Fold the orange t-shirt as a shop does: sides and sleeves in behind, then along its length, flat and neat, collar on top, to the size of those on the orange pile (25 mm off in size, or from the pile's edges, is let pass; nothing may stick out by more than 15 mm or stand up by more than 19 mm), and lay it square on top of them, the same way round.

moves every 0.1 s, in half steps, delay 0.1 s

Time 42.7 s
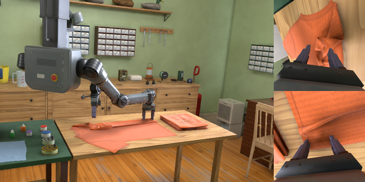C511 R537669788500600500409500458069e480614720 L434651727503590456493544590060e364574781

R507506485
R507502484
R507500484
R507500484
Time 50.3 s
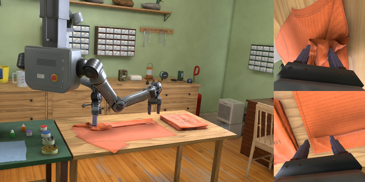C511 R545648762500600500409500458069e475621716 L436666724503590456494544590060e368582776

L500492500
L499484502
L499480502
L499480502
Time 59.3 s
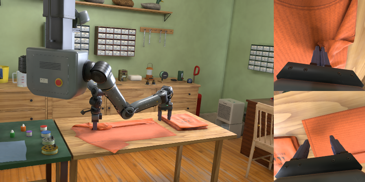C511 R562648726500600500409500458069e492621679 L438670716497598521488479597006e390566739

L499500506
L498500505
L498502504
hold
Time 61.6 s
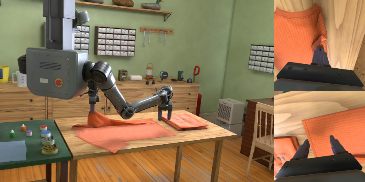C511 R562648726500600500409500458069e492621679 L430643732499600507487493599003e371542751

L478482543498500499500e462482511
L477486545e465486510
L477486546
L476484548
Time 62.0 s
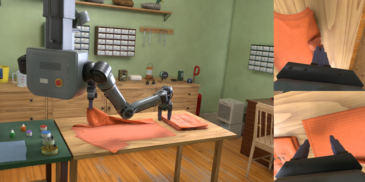C511 R562648726500600500409500458069e492621679 L425639741499600505487495599003e362538754

L477486546
L481498542494500499500
L483510538489500499500
L483514536487500499500
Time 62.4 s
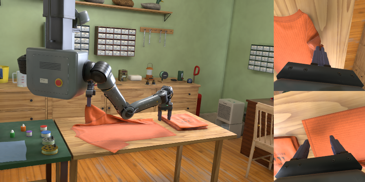C511 R562648726500600500409500458069e492621679 L420638751500600502487498599003e355537755

L484514535487500499500
L484514535487500499500
L483514536488500497500
L483514536488500497500
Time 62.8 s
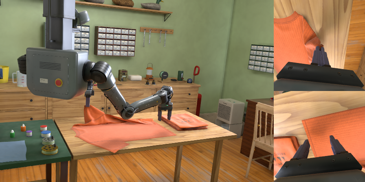C511 R562648726500600500409501458069e492621679 L417641759501600493487507599003e350540757

L485512533487500499500
L491506520
hold
hold
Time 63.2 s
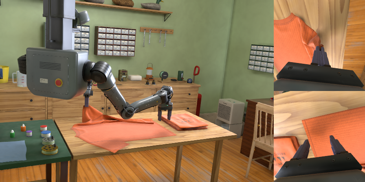C511 R562648726500600500409501458069e492621679 L414643765502599486487514598003e347543758

hold
L500500500
L500500500498500499500
hold
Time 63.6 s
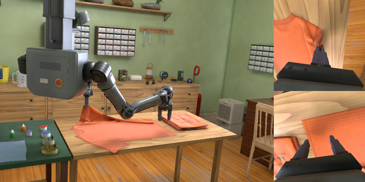C511 R562648726500600500409500458069e492621679 L414643765502599486487514598003e347543758

hold
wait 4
L505500489500496500500
L511498476503494499500
L513496471503494499500
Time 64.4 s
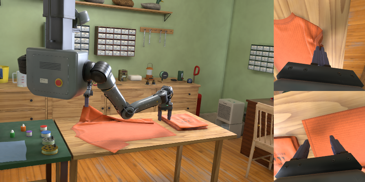C511 R562648726500600500409500458069e492621679 L414643764502599486486515598003e347543758

L513496471503494499500
L512496473503494499500
L512496473503494499500
L513500471503494499500
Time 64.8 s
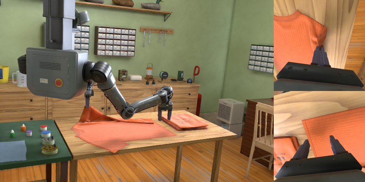C511 R562648726500600500409500458069e492621679 L417642758504599488481512598003e347543758

L514502469504492500500
L514502469504492500500
L514502469504492500500
L511502470504492500500
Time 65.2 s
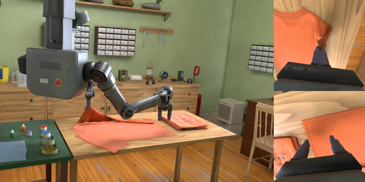C511 R562648726500600500409500458069e492621679 L420642751505600492476509597003e349544758

L512502468505492498500
L514506469505492498500
L514512469504492500500
L514512469504492500500
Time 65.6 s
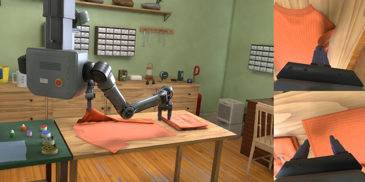C511 R562648726500600500409500458069e492621679 L423643744506600496470505595003e352545757

L514512469505492498500
L514512469505492498500
L512514468504492500500
L513514471504492500500
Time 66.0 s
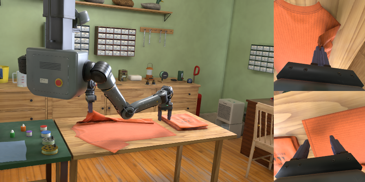C511 R562648726500600500409500458069e492621679 L426646737507600501465502594003e357548757

L512516473505492498500
L511518472505492498500
L511520472504492500500
L512518473504492500500
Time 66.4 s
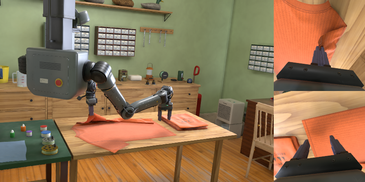C511 R562648726500600500409500458069e492621679 L429649731507600505459499591003e363551755

L512518473505492498500e529506489
L510520474504492500500
L511522476504494500500
L511522476503494499500
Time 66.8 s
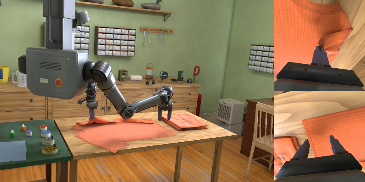C511 R562648726500600500409501458069e492621679 L432654725507599509454495588003e370553753

L511522476503494499500
L509522476504494500500
L511520476505494498500
L509520480
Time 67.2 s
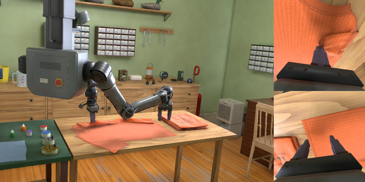C511 R562648726500600500409500458069e492621679 L434659720507599512450493586003e376558750

L507518485503496499500
L506516487503496499500
L506516487503496499500
L507516485502496501500
